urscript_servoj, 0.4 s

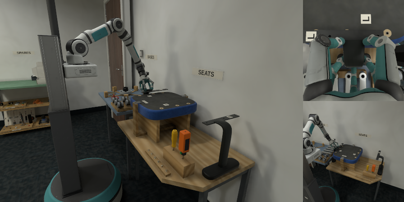R joints -16 55 95 -47 54 -74, 592 -4 263, 0 -62 -79, -59 64 -50, 69, tips 0 -48 146, 46 -13 146, 13 19 147, -32 46 146, -19 -5 147. Torso joints 830. Base. Camera -36 -1276 608, 44 85 -30, 89 -46 1
servoj([-0.2744, 0.9528, 1.6502, -0.8249, 0.9425, -1.2862])
rq_move(144)
set_thumb([0.000, -0.048, 0.146])
set_index([0.046, -0.013, 0.146])
set_middle([0.013, 0.019, 0.147])
set_ring([-0.032, 0.046, 0.146])
set_little([-0.019, -0.005, 0.147])
set_torso([0.830])
set_base([0.000, 0.000, 0.0000])

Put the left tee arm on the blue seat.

servoj([-0.2735, 0.9549, 1.6499, -0.8244, 0.9349, -1.2864])
rq_move(168)
set_thumb([0.000, -0.045, 0.145])
set_index([0.038, -0.011, 0.145])
set_middle([0.009, 0.012, 0.143])
set_ring([-0.026, 0.038, 0.145])
set_little([-0.010, -0.003, 0.142])
